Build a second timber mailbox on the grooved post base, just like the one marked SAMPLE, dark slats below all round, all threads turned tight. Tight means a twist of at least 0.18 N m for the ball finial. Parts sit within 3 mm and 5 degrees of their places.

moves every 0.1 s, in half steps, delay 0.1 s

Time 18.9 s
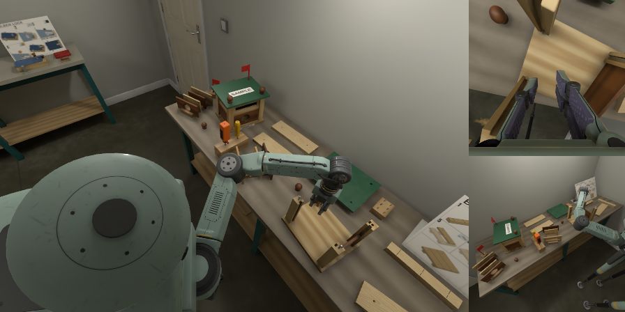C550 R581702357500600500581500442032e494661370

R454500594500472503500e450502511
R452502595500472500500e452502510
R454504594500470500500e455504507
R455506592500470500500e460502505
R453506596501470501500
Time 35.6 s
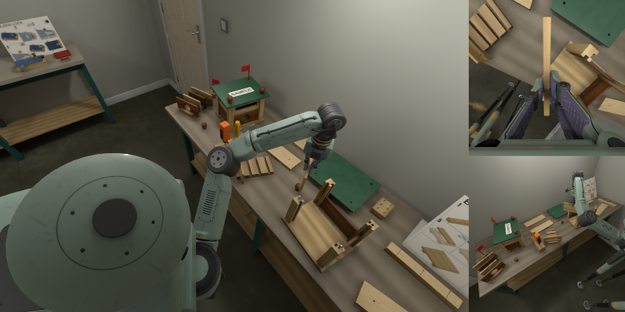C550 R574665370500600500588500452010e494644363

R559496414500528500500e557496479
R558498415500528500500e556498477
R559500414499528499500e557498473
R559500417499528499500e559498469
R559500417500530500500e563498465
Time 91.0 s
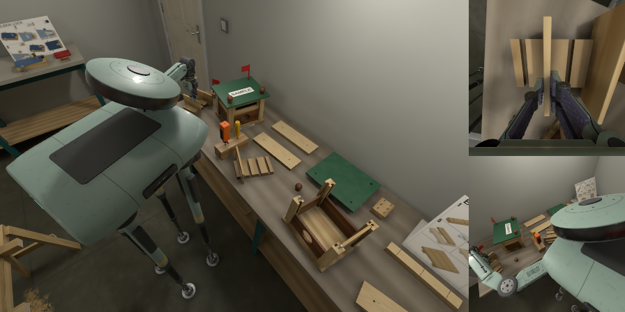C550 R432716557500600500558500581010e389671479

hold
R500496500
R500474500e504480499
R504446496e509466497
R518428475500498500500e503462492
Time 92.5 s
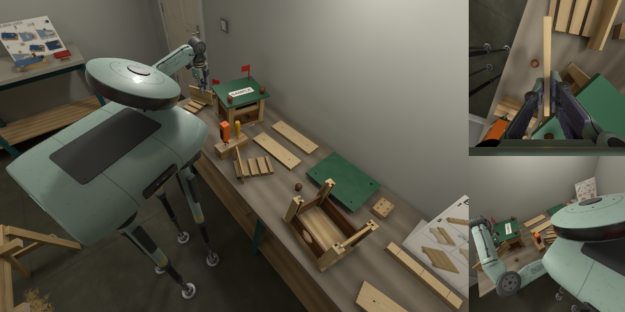C550 R458674519500600501542499591010e390647470

R554442429497488500500e528480509
R557448424497488500500e531486515
R563460418500488500500e532486516
R570478423500486500500e535480514
R578492429497486500500e543480517
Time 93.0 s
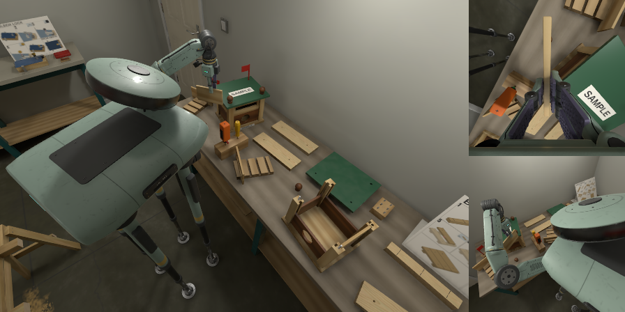C550 R474662498500600501531499595010e398642473

R589500437497486500500e559482524
R598502449499486499500e570480525
R603502460499486499500e579476522
R597502469499488499500e584492531
R560500482500492497500e556506527
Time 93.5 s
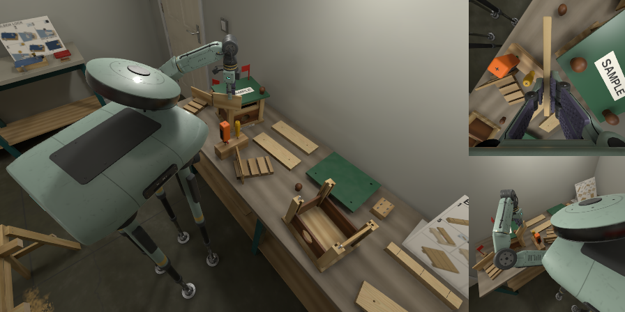C550 R500662485499600500518500598010e418637480

R521502496e518506510
R501500501e501502501
R499500501500500500500
R507500499
R544500488500496500500
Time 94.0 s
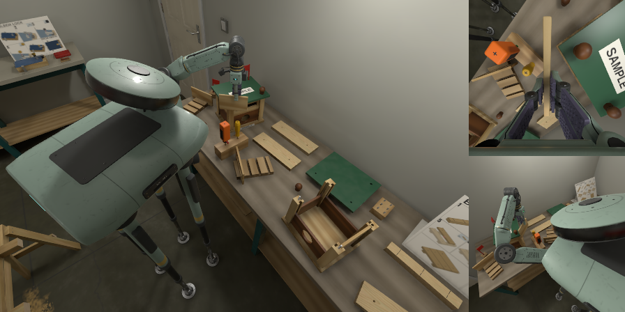C550 R503662484500600500517500599010e421637481

R583498477499490499500e582498519
R603500466500486500500e599498517
R602502459500486500500e602500511
R592502443501486499500e595502504
R578502429501486499500e581496495
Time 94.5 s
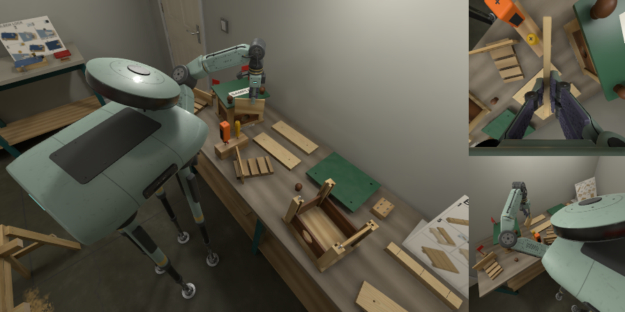C550 R528662474499600500505500600010e446637484

R562502414501486499500e574502494
R547500401500486497500e567502492
R535502398499486499500e564508492
R530500398499488499500e560498485
R533502398500488500500e566498479
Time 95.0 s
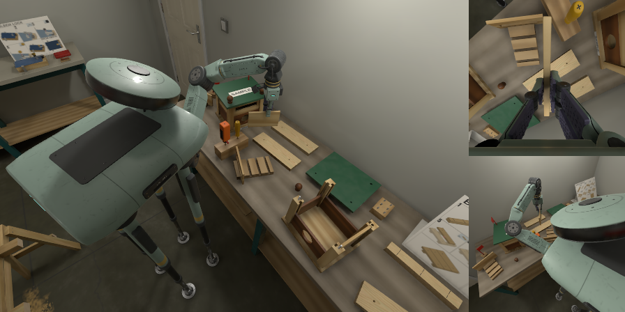C550 R541663448500600500492500600010e465636481

R540502399500486500500e574500474
R549502401499486499500e586506466
R556502408499486499500e587508459
R563502410499486499500
R567500417499488499500e584502443
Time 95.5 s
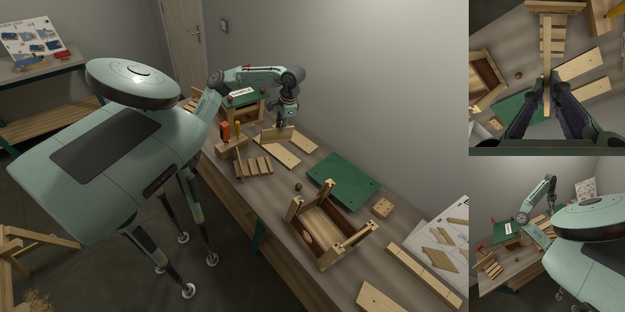C550 R555663422500600500479500598010e488637470

R570500414499488499500e588512436
R572502416500486500500
R572504418501486499500
R570502420500486497500
R570502417500486497500e555500407
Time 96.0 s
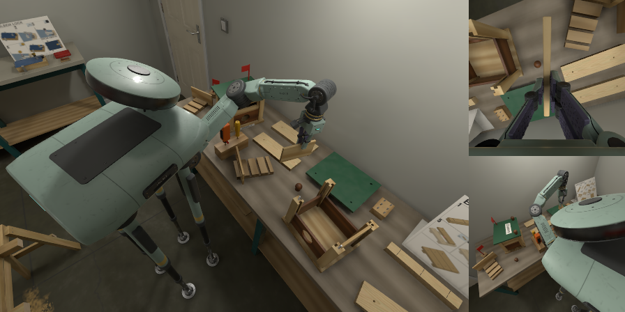C550 R574664398499600500467499594010e509638449

R570502414499486499500e549500398
R563500410500488497500
R552500409500488497500
R528502410500488497500
R501504414500490497500
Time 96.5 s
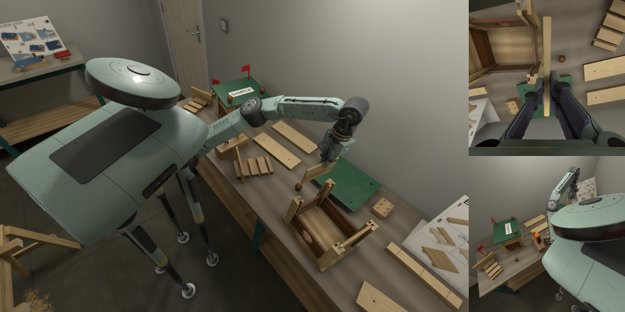C550 R588664373499600500455499589010e521640419

R480508441
R473510471e494494517
R480508491
hold
hold
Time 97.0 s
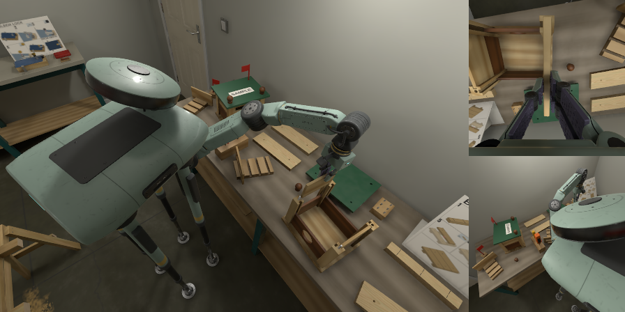C550 R584666364500600500453500588010e521640419

hold
hold
hold
R501504501497498503500
R501506501496498507500
R503508503496500507500
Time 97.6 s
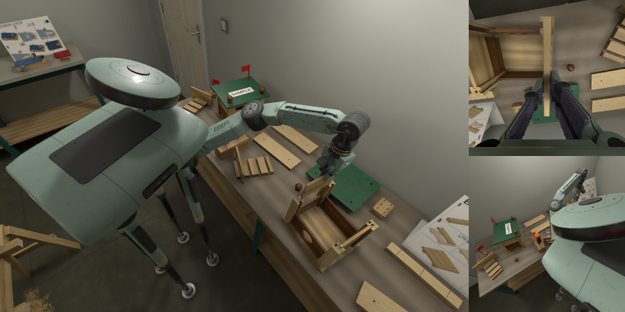C550 R584667365499600499452500588010e521641419

R503508503497500506500
R503508503498500504500
R503508500498500504500
R503508500499500501500
R501506501501500499500
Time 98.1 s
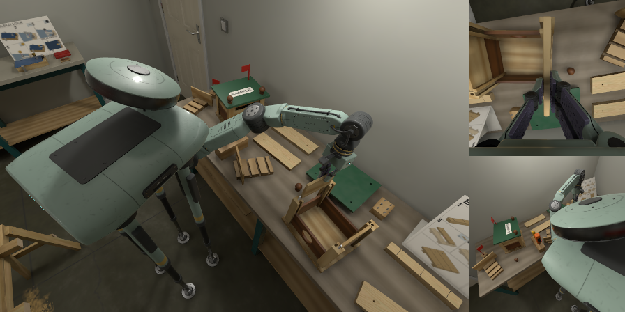C550 R585669365494600496452500588010e522643418

R499502501502500496500
R497502497503500494500
R494504497504500493500
R494504497503500494500
hold
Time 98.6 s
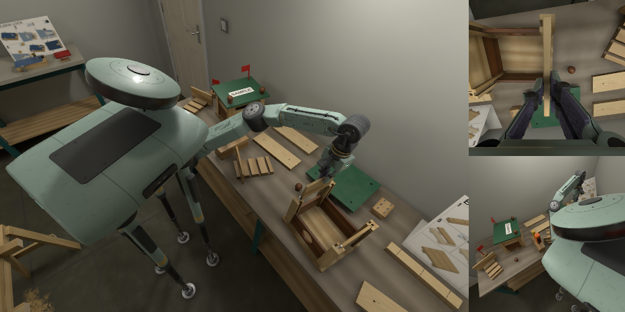C550 R584670365499600499453500588010e522642421

hold
hold
R500518500
R500538500
R500558500e502516526
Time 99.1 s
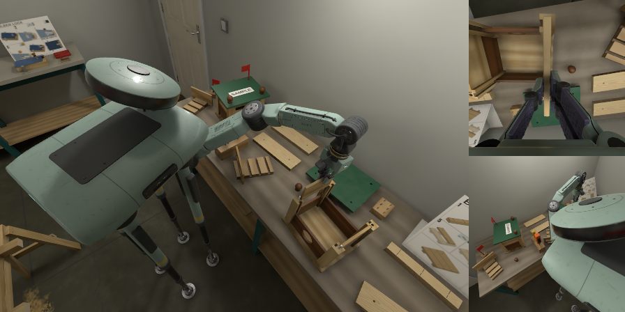C550 R584673365499600499453500588010e522644423

R500568500
R500564500
R500550500499500499500
R500534500
R500522500
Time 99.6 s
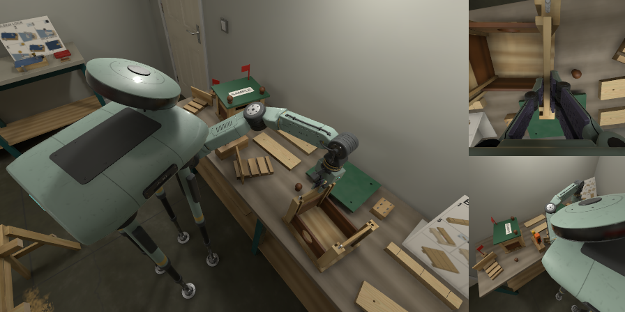C550 R584689365500600499452501588010e524649429

R500510500
hold
hold
R500500500500500500522
hold
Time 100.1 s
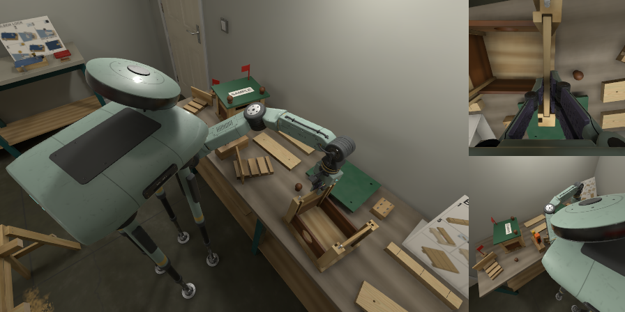C550 R584691365500600499453501588010e524650430

hold
hold
hold
hold
R500486500
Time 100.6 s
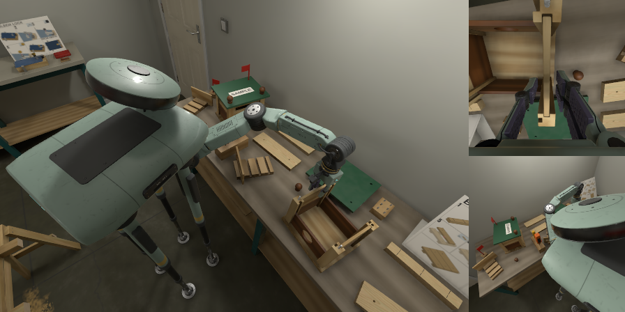C550 R584691365500600499453501588032e524650430

R500462500
R500446517500508500500e490476495
R500448552500520500500e482476522
R500468585500532500500e479488550
R500492602501542501500e478502567
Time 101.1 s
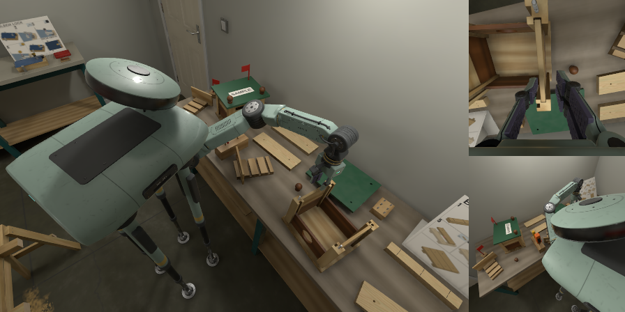C550 R584680372500600499462501592032e520645434

R500506608501544501500e477512574
R501512606500544500500e475516573
R501516606500544500500e473516567
R500520608501544501500
R494526605501546501500
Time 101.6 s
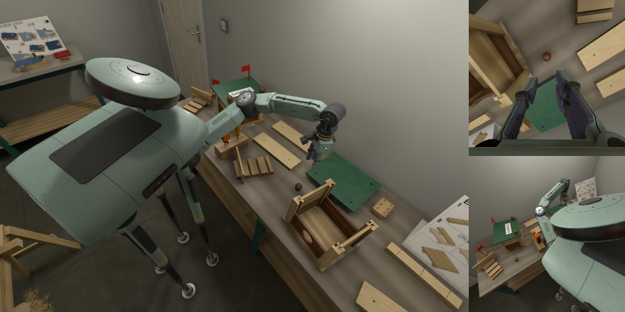C550 R584683402500600499503501600032e513650454

R483530601500548500500
R458528575500548500500e454522571
R422526543503548500500e441516572
R401526514503546500500e437516568
R392526506501544501500
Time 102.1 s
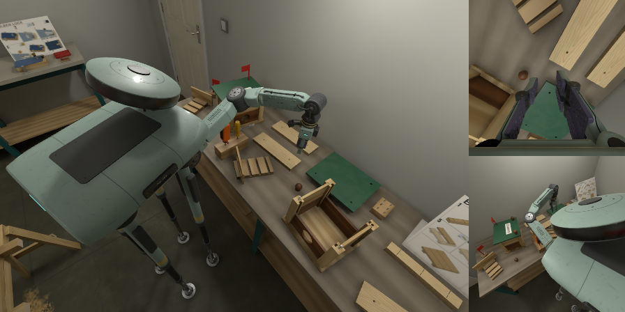C550 R572690421500600500546500589032e499656473

R392524503499544501500e432508556
R394524501499544501500e427496547
R390524503500544503500e431508543
R391526501500544503500e434518541
R395526503500542503500e426498532
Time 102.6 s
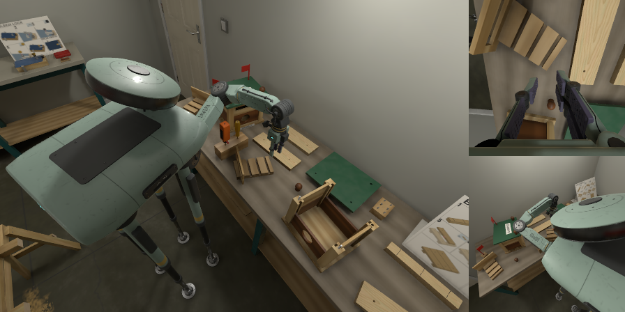C550 R542697422501600500578499562032e480659487

R391526501500544503500e423504532
R394522501500544503500e431520529
R392526503498544504500e420510523
R411526502498536504500e429508518
R438522501500524503500
